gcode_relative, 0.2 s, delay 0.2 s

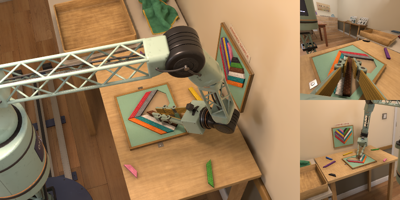R 650 83 856, -62 63 -47, 72 70 0, 19. Camera 363 -850 2343, 15 56 -82, 95 -30 -3

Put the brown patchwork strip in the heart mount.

G91 G1 X-0.2 Y-1.7 Z-1.4 A-0.3 B-0.4 C0.0 S0.0
